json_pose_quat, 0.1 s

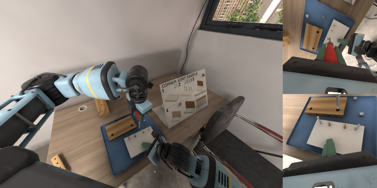R 393 51 37, 30 66 -69, 92 -40 1, 0. L 450 94 207, 2 0 -100, -61 -79 -1, 27. Base. Camera 191 20 580, 73 18 -66, 23 -97 0
{"right": {"position": [0.393, 0.051, 0.037], "rotation": [0.212, -0.767, -0.506, -0.334], "gripper": 0.000}, "left": {"position": [0.450, 0.094, 0.207], "rotation": [0.003, -0.946, 0.324, -0.008], "gripper": 0.027}, "base": [0.000, 0.000, 0.000]}

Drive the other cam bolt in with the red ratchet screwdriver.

{"right": {"rotation": [0.212, -0.767, -0.506, -0.333]}, "left": {"position": [0.440, 0.106, 0.209], "rotation": [-0.001, -0.994, 0.110, -0.006], "gripper": 0.000}}
